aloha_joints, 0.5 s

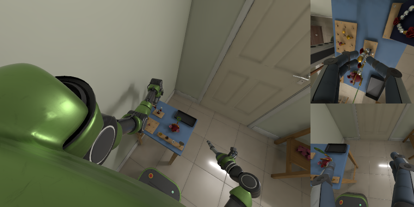R joints 16 -23 120 58 -78 44, 465 -189 275, 76 11 -64, 14 -99 0, 126, tips 0 -75 146, 12 74 147, -12 74 147. L joints 14 26 60 5 -64 168, 602 354 154, -31 -2 -95, 95 6 -31, 18, tips 0 18 145, 12 -17 147, -12 -17 146. Torso joints 810. Base. Head 32 56. Camera 94 39 1024, 47 30 -83, 54 -84 0
[0.251, 0.455, 1.043, 0.082, -1.118, 2.932, 0.14, 0.000, 0.018, 0.145, 0.012, -0.017, 0.147, -0.012, -0.017, 0.146, 0.274, -0.401, 2.103, 1.006, -1.360, 0.770, 1.00, 0.000, -0.075, 0.146, 0.012, 0.074, 0.147, -0.012, 0.074, 0.147, 0.810, 0.000, 0.000, 0.000, 0.567, 0.972]

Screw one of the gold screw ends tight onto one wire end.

[0.250, 0.453, 1.046, 0.079, -1.118, 2.939, 0.07, 0.000, 0.014, 0.145, 0.012, -0.012, 0.147, -0.012, -0.013, 0.146, 0.274, -0.401, 2.103, 1.006, -1.360, 0.770, 1.00, 0.000, -0.075, 0.146, 0.012, 0.074, 0.147, -0.012, 0.074, 0.147, 0.810, 0.000, 0.000, 0.000, 0.566, 0.972]
